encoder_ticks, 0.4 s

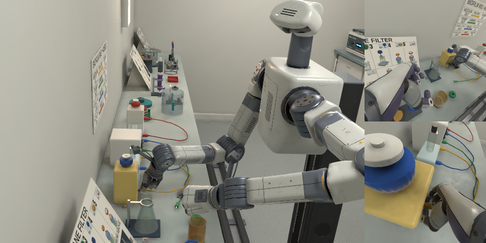R joints 19 0 -30 85 -21 -98 129, 554 -114 31, 39 22 -89, -6 -96 -26, 6, tips 14 33 105, 18 62 109, 7 46 62, -10 43 56, -22 42 51. L joints 60 97 -89 127 132 -19 -9, 380 261 243, -12 -70 -71, -99 17 0, 21, tips 17 -22 106, 17 -72 107, 6 -44 74, -10 -40 66, -21 -39 60. Torso joints 781. Base. Camera 515 1227 870, -8 -93 -37, -100 6 6
2260,2044,1704,3012,1811,936,3518,6,14,33,105,18,62,109,7,46,62,-10,43,56,-22,42,51,2728,3154,1032,3489,3549,1828,1951,21,17,-22,106,17,-72,107,6,-44,74,-10,-40,66,-21,-39,60,781,0,0,2048

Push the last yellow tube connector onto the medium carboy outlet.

2245,2076,1671,3051,1814,953,3457,13,17,27,107,17,67,107,7,44,72,-10,41,63,-22,41,56,2728,3154,1033,3490,3548,1828,1952,21,17,-22,106,17,-72,107,6,-44,74,-10,-40,66,-21,-39,60,781,0,0,2048
